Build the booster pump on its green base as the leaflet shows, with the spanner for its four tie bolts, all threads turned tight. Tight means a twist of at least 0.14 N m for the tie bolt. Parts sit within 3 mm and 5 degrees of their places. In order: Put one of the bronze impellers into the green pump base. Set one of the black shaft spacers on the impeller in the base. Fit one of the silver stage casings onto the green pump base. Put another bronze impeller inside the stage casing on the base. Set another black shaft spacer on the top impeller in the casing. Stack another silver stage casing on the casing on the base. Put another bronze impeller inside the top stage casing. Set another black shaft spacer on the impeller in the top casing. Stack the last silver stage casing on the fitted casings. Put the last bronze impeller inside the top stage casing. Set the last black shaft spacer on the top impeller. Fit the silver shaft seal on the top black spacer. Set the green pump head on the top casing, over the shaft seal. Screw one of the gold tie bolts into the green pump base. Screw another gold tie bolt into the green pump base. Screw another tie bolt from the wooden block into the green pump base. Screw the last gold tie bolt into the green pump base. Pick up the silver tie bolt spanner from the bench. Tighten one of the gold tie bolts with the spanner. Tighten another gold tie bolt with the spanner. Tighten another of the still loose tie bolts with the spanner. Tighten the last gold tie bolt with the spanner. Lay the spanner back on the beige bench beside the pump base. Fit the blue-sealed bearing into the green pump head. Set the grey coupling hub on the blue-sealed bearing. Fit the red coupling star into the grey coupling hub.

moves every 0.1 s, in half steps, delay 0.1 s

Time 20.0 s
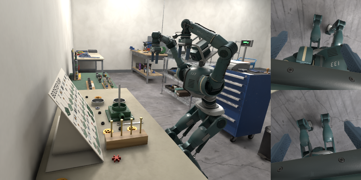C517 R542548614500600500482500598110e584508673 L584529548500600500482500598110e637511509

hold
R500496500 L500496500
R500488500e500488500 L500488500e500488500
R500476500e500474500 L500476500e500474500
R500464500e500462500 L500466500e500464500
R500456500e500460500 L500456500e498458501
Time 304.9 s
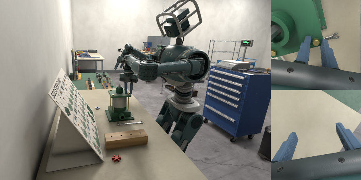C517 R463569641455587522545500589079e543552668 L493586514500600499599500489022e518534444

L500500500500396500500
L500500500500394500500e501496497
L500500500500396500500
L500500500500394500500
L500500500500394500500
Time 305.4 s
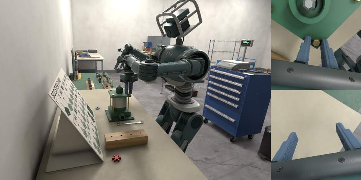C517 R463569641455587522545500589079e543552668 L494586514500600499565501576022e518534444

L500500500500396500500
L500500500500396500500e501496497
L500500500500394500500
L500500500500394500500
L500500500500396500500
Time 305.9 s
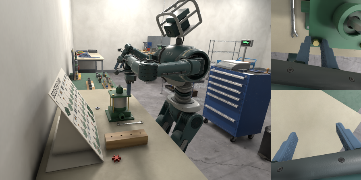C517 R463569641455587522546500589079e543552668 L493586514499600499474501596022e518534444

L500500500500410500500
L500500500500426500500e501496497
L500500500500456500500
hold
hold
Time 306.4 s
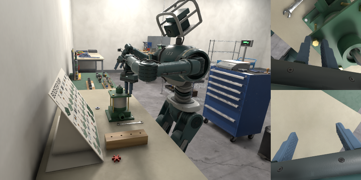C517 R463569641455587522546500589079e543551668 L493586514499600499416500554022e518534444

hold
L500500500500500500478
hold
hold
hold
hold
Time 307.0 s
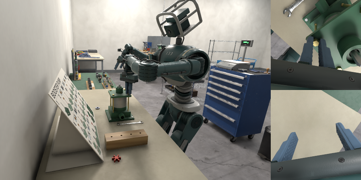C517 R463569641455587522546500589079e543551668 L494586514499600499415500553012e518534444

hold
L500500500500516500500
L500500500500546500500
L500500500500574500500
L500500500500592500500
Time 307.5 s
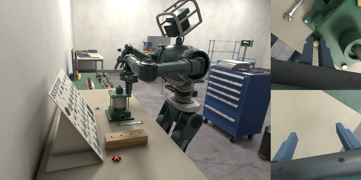C517 R463569641455587522545500589079e543551668 L494586514499600499430501571012e518534444

L500500500500600500500
L500500500500604500500
L502500499500606500500
L502500499500606500500e501492497
L502500499499606498500
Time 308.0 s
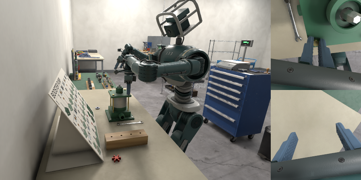C517 R463569641455587522546500589079e543551668 L493586514499600499516501599012e518535444

L502500499499604498500
L502500499500606500500
L501500497500606500500
L501500497500606500500
L501500497500604500500e499494503
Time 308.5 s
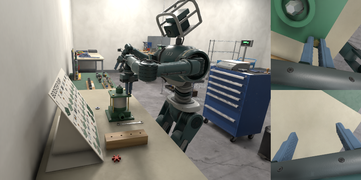C517 R463569641455587522545501589079e543552668 L494586514499600499591501542012e518534444

L501500497498604501500
L501500497498604501500
L499500498500604500500
L499500498500604500500
L499498498498604501500
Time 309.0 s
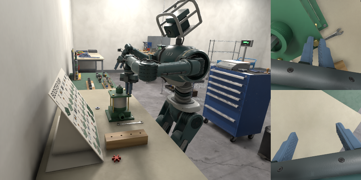C517 R463569641455587522545500589079e543552668 L494586514500600499586500449012e518534444

L499498498498606501500e498490501
L499498498500606500500
L499498498500606500500
L497498499500604500500
L497498499500604500500
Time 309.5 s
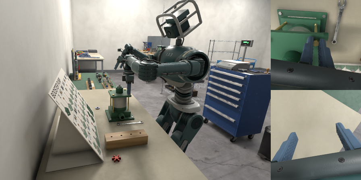C517 R463569641455587522546500589079e543553668 L494586514500600499505499400012e518534444

L497498499500606500500e500494500
L497498499500606500500
L498498501501598502500
L498498501501586502500
L498498501500560500500
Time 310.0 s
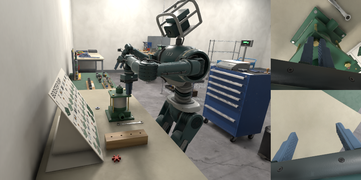C517 R463569641455587522545500589079e543552668 L494586514500600499423499437012e518534444

L498498501500528500500
hold
hold
L498498501501500502510
hold
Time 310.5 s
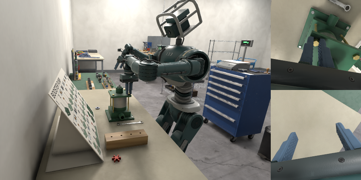C517 R463569641455587522546500589079e543552668 L494586514500600498411499453012e518534444

hold
hold
L502502499499494498500
L502502499500468500500
L501500502500440500500e498492501
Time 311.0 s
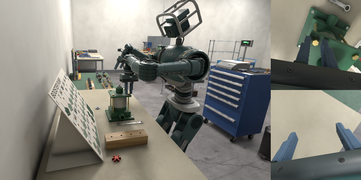C517 R463569641455587522545500589079e543552668 L494586514500600499414499450022e518534444

L500500500500416500500
L500500500500402500500
L500500500500396500500
L500500500500396500500
L500500500500394500500
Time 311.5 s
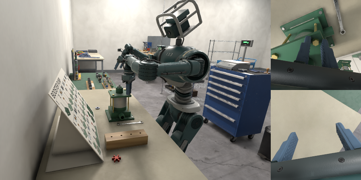C517 R463569641455587522545500589079e543552668 L494586514500600499479499402022e518534444

L500500500500394500500
L500500500500396500500e499496503
L500500500500396500500
L500500500500396500500
L500500500500396500500
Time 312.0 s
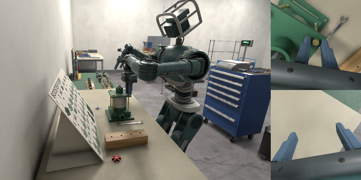C517 R463569641455587522546501589079e543552668 L494586514500600499570499428022e518534444

L500500500500394500500e500496500
L500500500500394500500
L500500500500396500500
L500500500500396500500
L500500500500394500500
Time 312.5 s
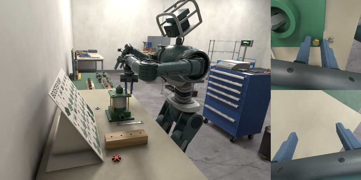C517 R463569641455587522546500589079e543552668 L494586514500600499598500517022e518534444

L500500500500394500500e501496497
L500500500500396500500
L500498500500394500500
L500500500500396500500
L500500500500396500500
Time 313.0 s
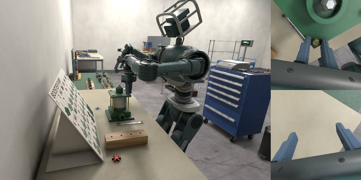C517 R463569641455587522545500589079e543552668 L494586514499600499541501591022e518534444

L500500500500394500500e501498497
L500500500500394500500
L500500500500396500500
L500500500500398500500
L500500500500408500500
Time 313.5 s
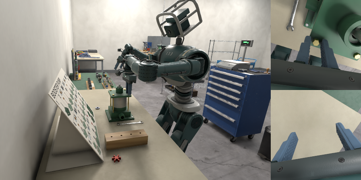C517 R463569641455587522546500589079e543552668 L494586514500600499447501585022e518535444

L500500500500424500500e501496497
L500500500500456500500
hold
L500500500500498500500
hold
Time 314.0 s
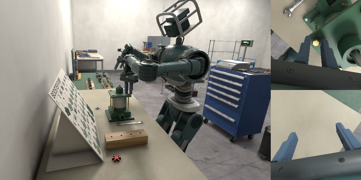C517 R463569641455587522546500589079e543551668 L494586514500600499415500553022e518534444

hold
L500500500500500500478
hold
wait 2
L500500500500506500500
L500500500500532500500
